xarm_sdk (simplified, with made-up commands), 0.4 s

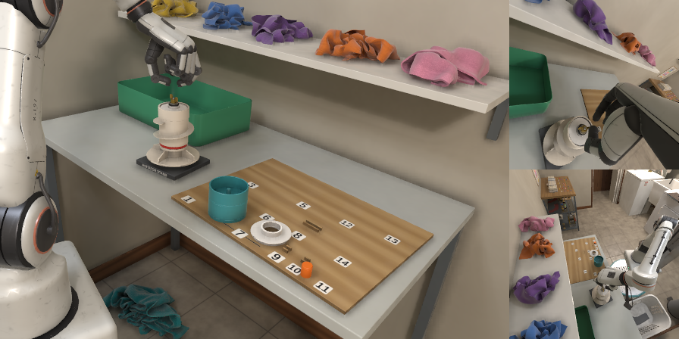R 519 373 232, -1 0 -100, 86 -52 -1, 3, tips 24 49 154, 25 84 156, 9 62 98, -14 58 87, -31 56 79. Base. Camera 19 -665 572, 54 71 -44, 82 -57 8
arm.set_servo_cartesian([518.6, 373.1, 232.1, -179.3, 0.4, 58.9])
arm.set_gripper_position(18)
arm.move_thumb(24.1, 49.0, 154.1)
arm.move_index(25.3, 84.2, 156.2)
arm.move_middle(9.3, 62.2, 98.3)
arm.move_ring(-14.2, 57.8, 87.3)
arm.move_little(-30.6, 56.0, 79.2)
base.move(0.0, 0.0, 0.0)

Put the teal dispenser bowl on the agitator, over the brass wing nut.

arm.set_servo_cartesian([518.4, 374.0, 235.9, -179.6, 0.2, 60.6])
arm.set_gripper_position(25)
arm.move_thumb(24.1, 48.5, 154.1)
arm.move_index(24.8, 84.7, 156.4)
arm.move_middle(9.3, 62.1, 102.6)
arm.move_ring(-14.3, 57.6, 91.6)
arm.move_little(-30.6, 55.8, 82.3)
base.move(0.2, 0.1, 0.0)
